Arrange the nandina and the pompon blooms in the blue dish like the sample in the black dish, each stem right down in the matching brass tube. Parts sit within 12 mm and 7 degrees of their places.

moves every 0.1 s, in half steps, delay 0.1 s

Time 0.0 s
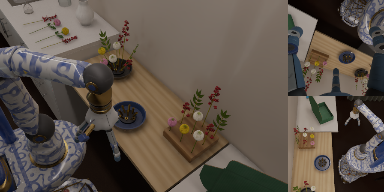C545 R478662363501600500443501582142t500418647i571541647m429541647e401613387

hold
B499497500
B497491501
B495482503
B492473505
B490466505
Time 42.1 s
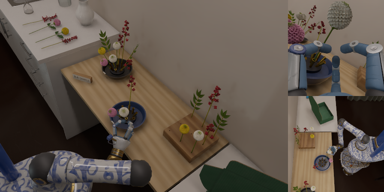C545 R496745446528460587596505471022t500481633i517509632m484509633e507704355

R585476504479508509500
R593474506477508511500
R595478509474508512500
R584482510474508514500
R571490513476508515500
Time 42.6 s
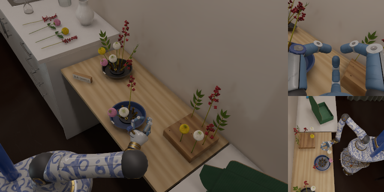C545 R520739448536481591593507464022t500481633i517509632m483509633e502681352

R563500520479516511500
R561508529481524510500
R567508537484530508500
R581506540484538506500
R592506545486544505500e494492585
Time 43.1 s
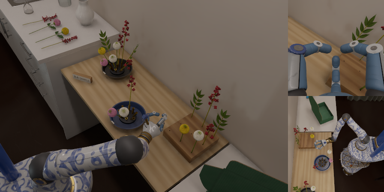C545 R539740455555501584584508446022t500481633i517509632m483509633e497670358

R597506548486548505500e493500597
R594512546489550503500
R583520541489548502500
R570524536492542500500
R557524528492536498500
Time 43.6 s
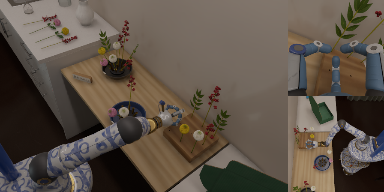C545 R565743466584509554554503416022t500481633i517509632m483509633e497674380

R542518521494526501500
R529512515496516501500
R515506508
R503502503498504500500
hold
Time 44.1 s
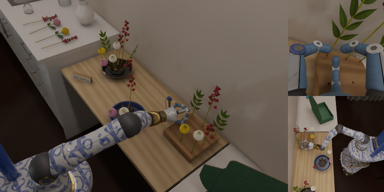C545 R574747470592511539539500408022t500481633i517509632m483509633e496682391

hold
R517502504
R534504506500500502500
R539506510
R536504511
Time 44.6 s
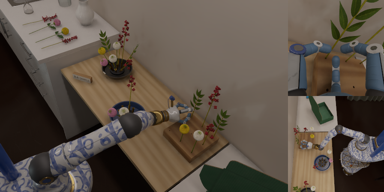C545 R579747471592512538538500408022t500481633i517509632m483509633e496684392

R528502511
R521500507
hold
hold
R500498502
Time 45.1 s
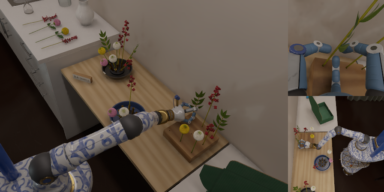C545 R584748473592512538538500408022t500481633i517509632m483509633e497688394

hold
R500500500
hold
hold
Rt500506500i496498500m504498500
hold
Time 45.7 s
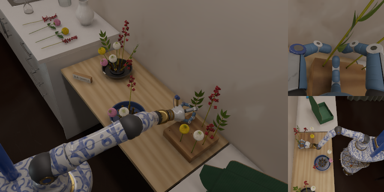C545 R584748473592512538538500408022t500481633i517509632m484509633e497688394

Rt500505500i496498500m505498500
Rt500505500i496498500m505498500
Rt500505500i496498500m504497500
Rt500505500i496498500m504497500
Rt500499499i496497500m504497500
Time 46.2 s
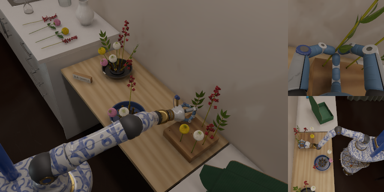C545 R584748473592512538538500408007t500490633i511507633m490506633e497688394

Ri496497500m505497499
Rt500499499i495497500m505497499
Ri495497500
Rt500503498i498498497m503498497
Rt500505497i495497495m505497495
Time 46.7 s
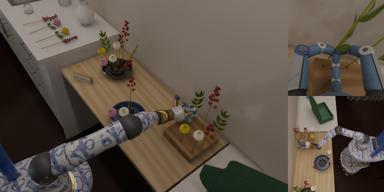C545 R584748473592512538538500408002t500488633i507504634m493504634e497688394

hold
R500498500t500505498m506497496
R500492500t500504498i496497497m505497497
R500482500
R500470500m504497497
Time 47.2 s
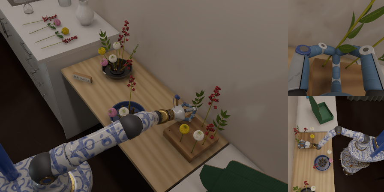C545 R584747473592512538538500408001t500490632i507504633m494504632e497687394

R500460500
R500452500
R500450500
R500460500
hold
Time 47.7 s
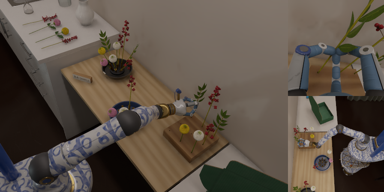C545 R584735473592512538538500408000t500490632i507504633m494504632e495680392

hold
R502498500
hold
R496494499
R488486499502496499500
